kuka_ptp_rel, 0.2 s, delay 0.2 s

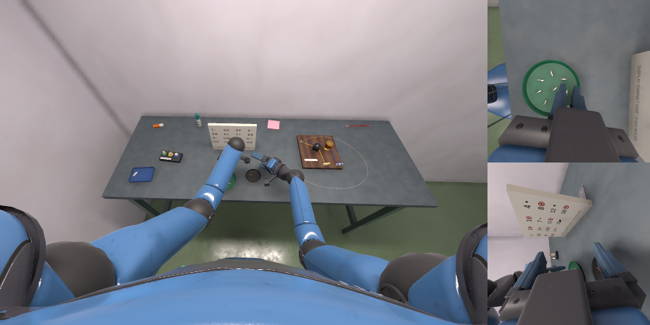R joints -1 8 75 67 -46 -8, 622 -58 100, 65 68 -36, 0 -47 -88, 94. L joints -19 28 64 -21 -94 96, 588 126 65, 7 35 -93, 98 -21 0, 13. Torso joints 794. Camera 101 2 858, 55 2 -83, 3 -100 0

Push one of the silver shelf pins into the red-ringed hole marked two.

R: PTP_REL {A1 0.01, A2 -0.16, A3 1.31, A4 -1.01, A5 -0.47, A6 1.47}
L: PTP_REL {A1 0.11, A2 -0.08, A3 1.21, A4 -0.03, A5 -1.02, A6 -0.50}
SET_torso({t1 -5.5})
